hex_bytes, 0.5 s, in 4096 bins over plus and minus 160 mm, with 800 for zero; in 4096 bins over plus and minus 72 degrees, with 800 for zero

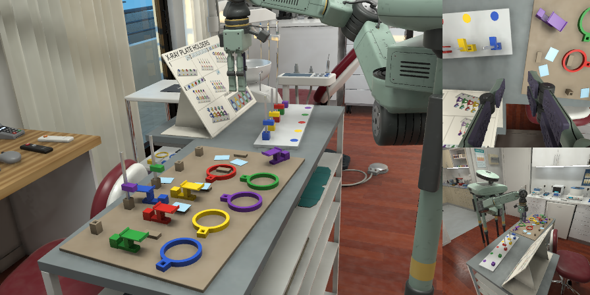R 33 271 1167, 0 100 2, -37 2 -93, 36. Base. Camera 468, -3 37 93, 100 7 0

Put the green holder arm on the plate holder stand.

6CDD938F380580483EB2A800800800
